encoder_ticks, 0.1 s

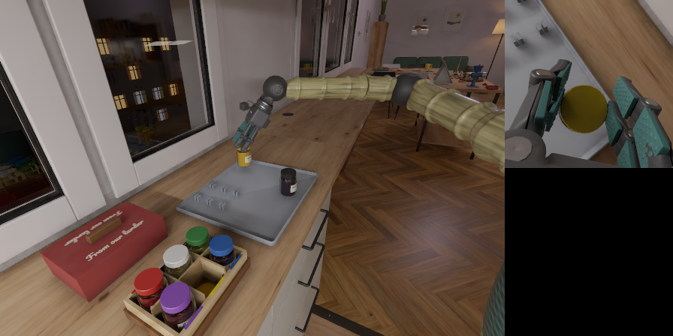R joints 109 72 76 99 98 57 -4, 822 -456 1027, 51 29 -81, 50 -86 1, 49. Torso joints 581. Base. Camera 486 338 1363, 31 -83 -46, -94 -32 -4
3290,2863,2911,3173,3168,2699,2001,49,581,0,0,2048

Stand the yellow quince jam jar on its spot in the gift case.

3302,2846,2918,3219,3141,2708,2075,34,581,0,0,2048
